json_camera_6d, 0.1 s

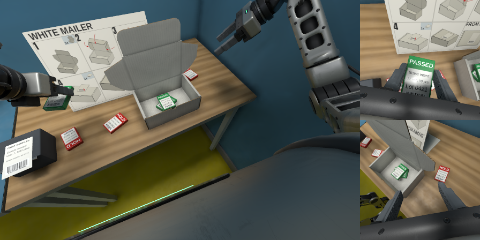R 136 -259 477, -63 29 72, 22 -82 52, 74. L -362 -80 415, -6 -5 100, 99 -9 6, 55. Base. Head -20 58. Camera 1306, 0 -53 -85
{"right": {"position": [0.136, -0.259, 0.477], "rotation": [-0.748, -0.486, -0.453, 0.220, -0.825, 0.521], "gripper": 0.074}, "left": {"position": [-0.362, -0.080, 0.415], "rotation": [-0.085, -0.995, -0.052, 0.995, -0.088, 0.057], "gripper": 0.055}, "base": [0.000, 0.000, 0.000], "head": [-0.350, 1.011]}

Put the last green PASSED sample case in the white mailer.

{"right": {"position": [0.128, -0.268, 0.480], "rotation": [-0.764, -0.437, -0.475, 0.152, -0.837, 0.527], "gripper": 0.062}, "left": {"position": [-0.341, -0.075, 0.417], "rotation": [-0.049, -0.998, -0.050, 0.998, -0.051, 0.034], "gripper": 0.045}, "base": [0.000, 0.000, 0.000], "head": [-0.348, 1.009]}
